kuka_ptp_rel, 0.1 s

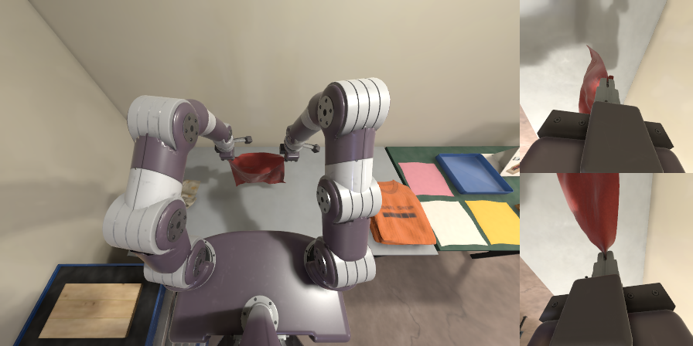R joints -10 38 -10 122 -13 14 -69, 492 -126 1167, 29 0 -96, 96 2 29, 4. L joints -9 14 35 94 -8 19 107, 497 128 1170, 30 0 -95, 95 1 30, 2. Torso joints 926. Base. Head 0 57. Camera 14 0 1788, 54 0 -84, 0 -100 0

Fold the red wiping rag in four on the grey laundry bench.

R: PTP_REL {A1 0.23, A2 2.52, A3 0.12, A4 -2.70, A5 0.38, A6 0.04, A7 -0.59}
R: GRIP(5.3)
L: PTP_REL {A1 0.05, A2 2.69, A3 0.13, A4 -2.67, A5 -2.11, A6 -0.39, A7 2.05}
L: GRIP(0.0)
